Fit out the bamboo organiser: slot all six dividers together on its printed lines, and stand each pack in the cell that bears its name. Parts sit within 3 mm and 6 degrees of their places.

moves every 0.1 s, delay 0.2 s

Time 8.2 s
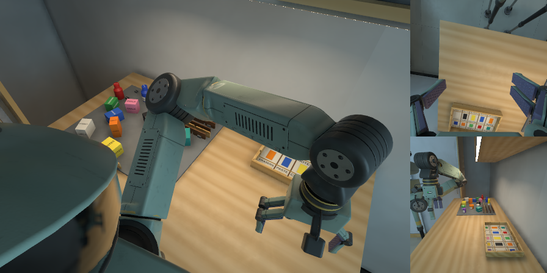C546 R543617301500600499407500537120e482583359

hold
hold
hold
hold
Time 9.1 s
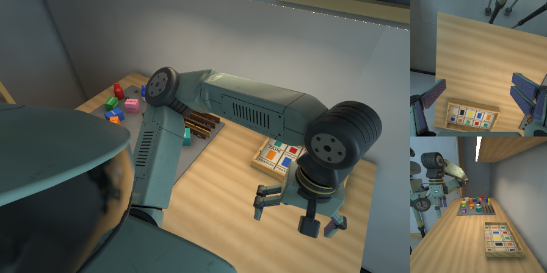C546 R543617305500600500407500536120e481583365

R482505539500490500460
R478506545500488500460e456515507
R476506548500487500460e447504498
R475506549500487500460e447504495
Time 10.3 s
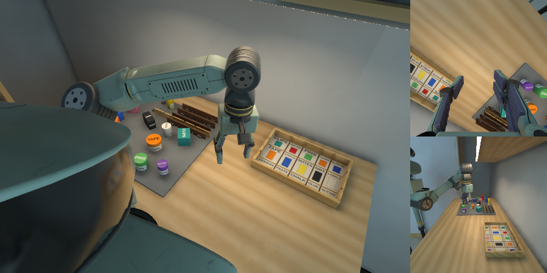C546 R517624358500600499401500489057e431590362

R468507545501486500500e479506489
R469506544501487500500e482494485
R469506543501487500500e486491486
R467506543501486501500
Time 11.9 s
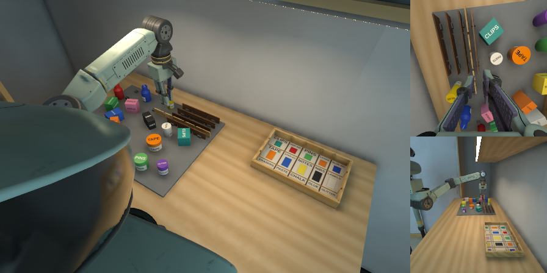C546 R464635434501600499439500421018e420597358

R497510508
R500506503501499500500
R501502501
hold
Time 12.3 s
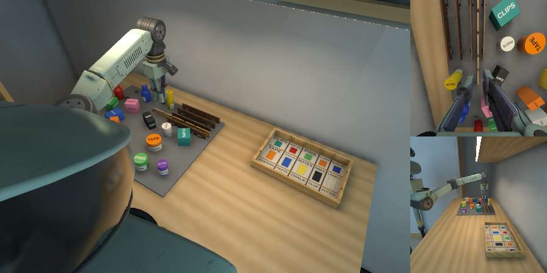C546 R459639442500600499446499416018e424599361

hold
hold
hold
hold
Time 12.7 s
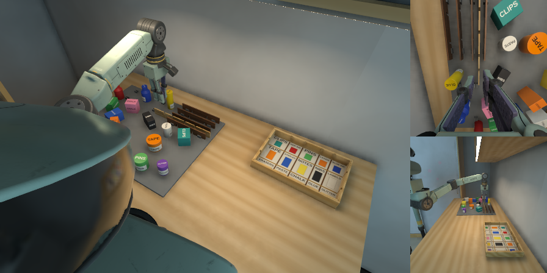C546 R459640442500600500447500415018e424599361

R500509500
R500518500
R500527500
R500531500
R499533499
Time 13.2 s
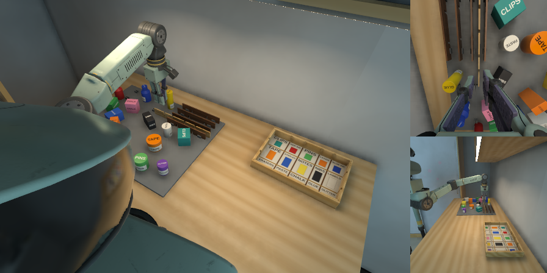C546 R459644442500600500447500415018e423601361

R499531500
R500522500
R501513500
R500506500
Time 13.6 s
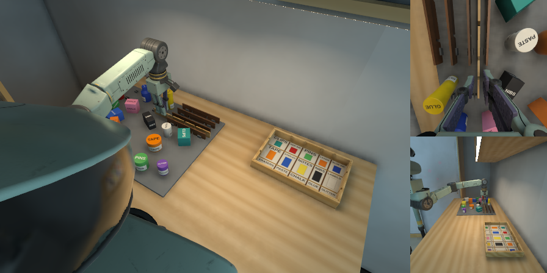C546 R459657442500600500447500415018e420608361

hold
hold
R500500500500500500482
hold
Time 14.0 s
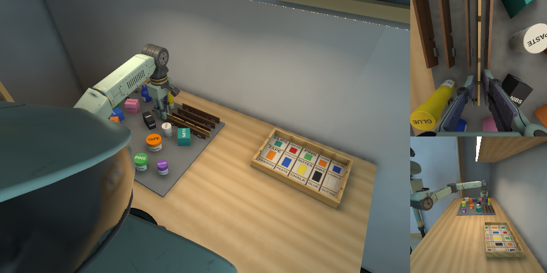C546 R459661442500600500447500416018e419609361

hold
hold
hold
hold
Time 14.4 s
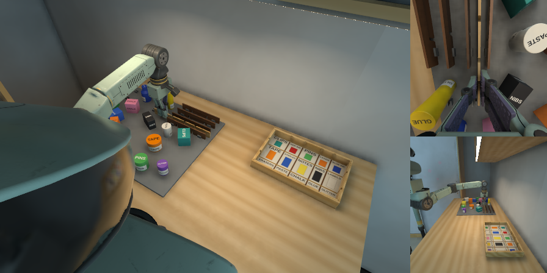C546 R459661442500600500447500416004e419609361

hold
hold
hold
hold
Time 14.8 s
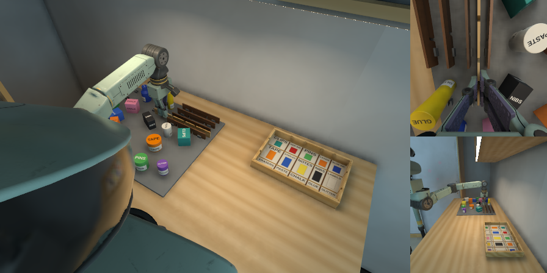C546 R459661442500600500447500415003e419609361

R500489500
R500477500
R500463500
R501452500
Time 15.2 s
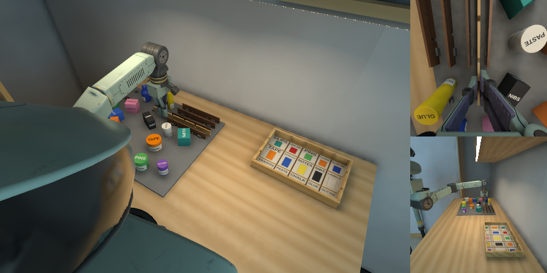C546 R459658442500600500447500415003e420609361

R502445499
R503448497500498500500
R508458491500493500500
R515472485500489501500
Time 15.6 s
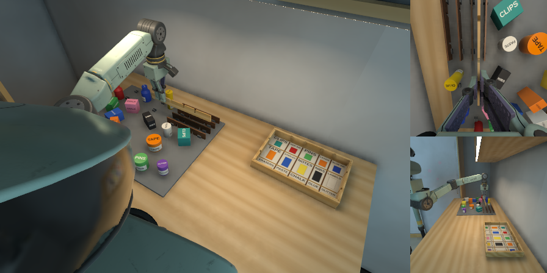C546 R459637442500600500447500415003e423599361

R520487481500485501500
R523498478499483500500
R524503476499481499500
R524504475499481499500
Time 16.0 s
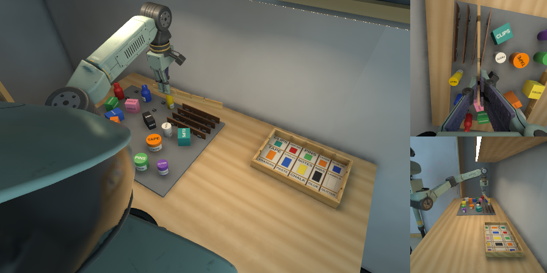C546 R466627435499600501463500407003e425592359

R524504476500482499500
R525505476500482499500
R525505476499481499500
R524504476499481500500
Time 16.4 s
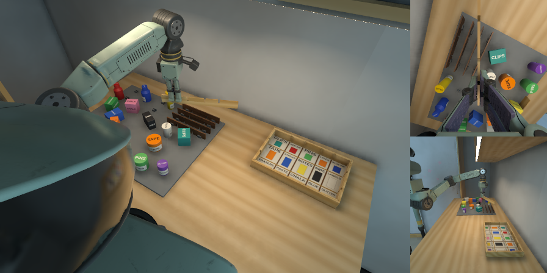C546 R476629424500600501490501401003e421591356

R524504476499482500500
R525504476500481499500
R524504477500481499500
R524504476500481500500
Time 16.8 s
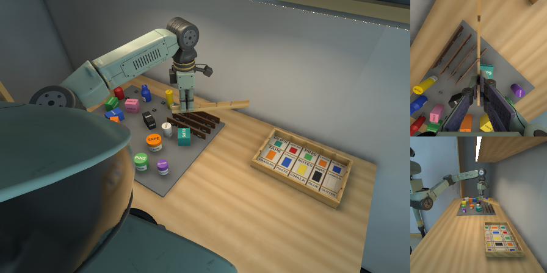C546 R486631413499600500517500401003e420588354

R524505476499482500500e503502503
R525505476499482499500e503506505
R525504477500481499500e506500504
R525504477500481500500e508501506
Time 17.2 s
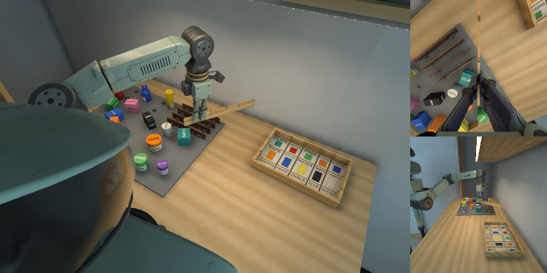C546 R496633403499600500544500410003e421586354

R526504479500482500500e509506509
R527505481499482499500e512502509
R528504482499481500500e515499509
R529504483500481500500e517505512
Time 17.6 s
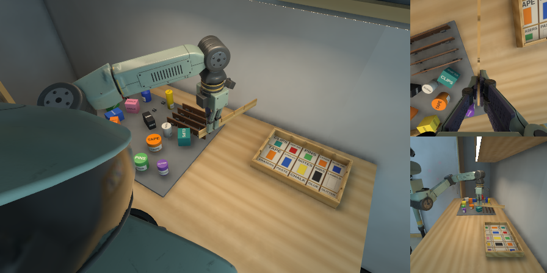C546 R507634393500600500566501425003e424587356

R530504485500481500500e519505512
R530504487500482499500
R531504488500482499500e523497509
R533504489500481500500e526505513
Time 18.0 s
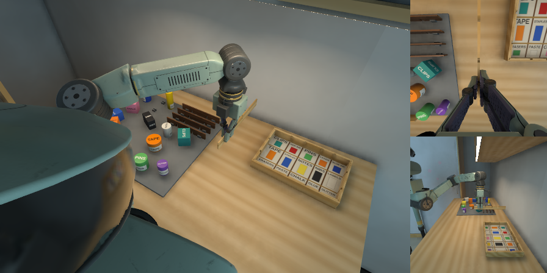C546 R519636386499600500585500447003e432588361

R534505492500481500500e529505513
R535505493500482500500e530499509
R535504495501482499500e532500509
R536504496501481499500e532508511
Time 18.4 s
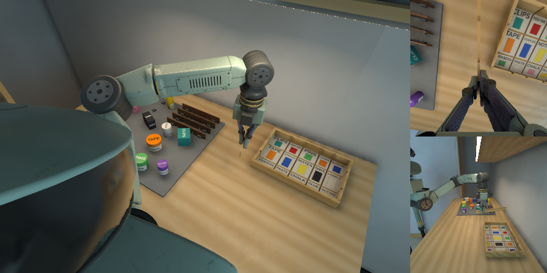C546 R533638381499600500596500472003e443588365

R536505497500481499500e533508510
R537505497500481500500e535502506
R537504497501482500500
R537504497501482499500
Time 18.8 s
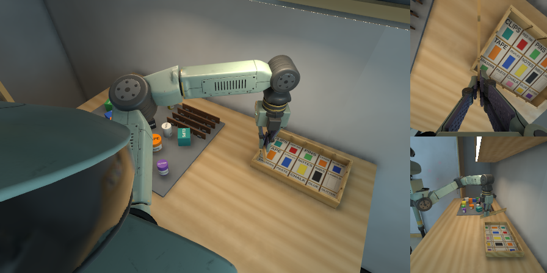C546 R548640379500600499600500499003e458590369

R537504498500482499500
R537504498500482499500
R538504497501481500500
R537504497501481500500
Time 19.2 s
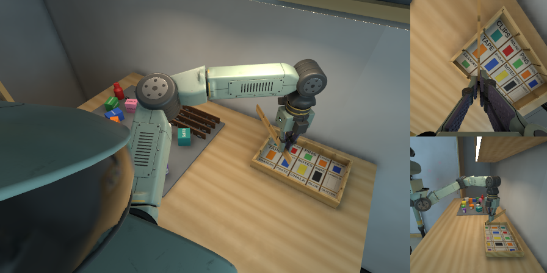C546 R564642377500600499597501526003e473589369

R537504497501481499500
R537504498500482499500
R538505497500482499500
R537505497501482500500
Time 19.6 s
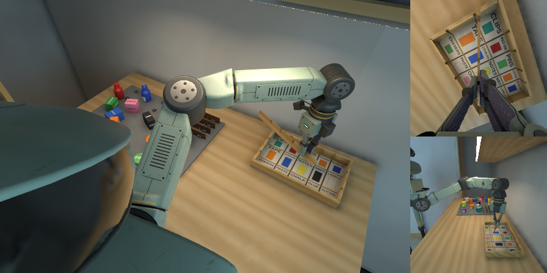C546 R580644376500600500586500552003e489589366

R535504497501482500500
R535504498501482499500
R530506498501485499500
R524507499500488500500
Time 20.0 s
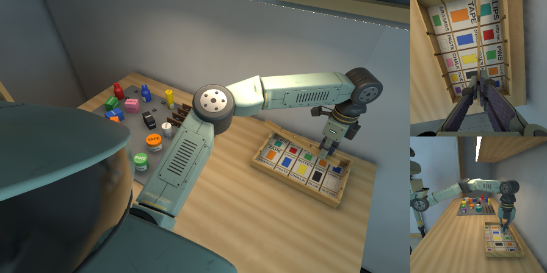C546 R596646374499600499569501573003e505592361

R514509500500493500500
R507511500
R502507500501499499500
hold
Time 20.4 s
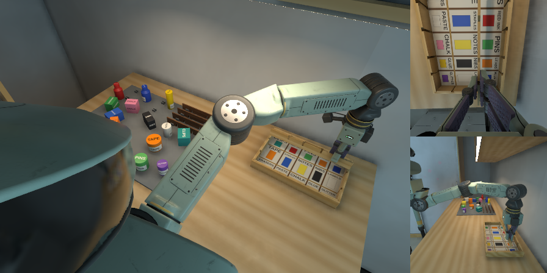C546 R604649373500600500557501582003e516595356

R500499500500500500500
hold
R500500500
hold
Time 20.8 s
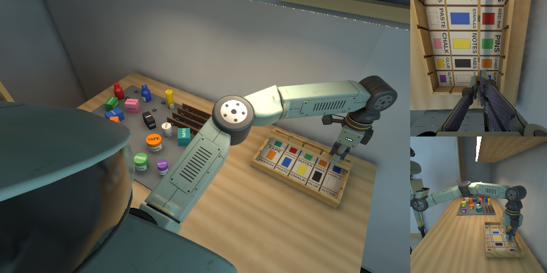C546 R605650373500600500557500582003e516596356

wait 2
R500505500
R500510500
R500513500
R499512500
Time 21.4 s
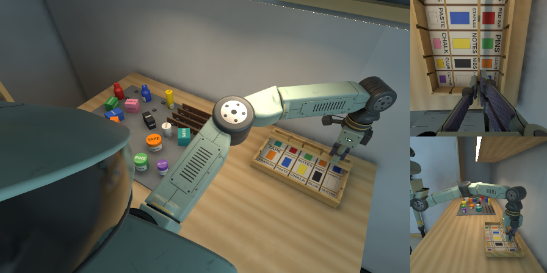C546 R605651373500600500557500582003e516596356

R499512500
R500513500
R500512500
R500510500
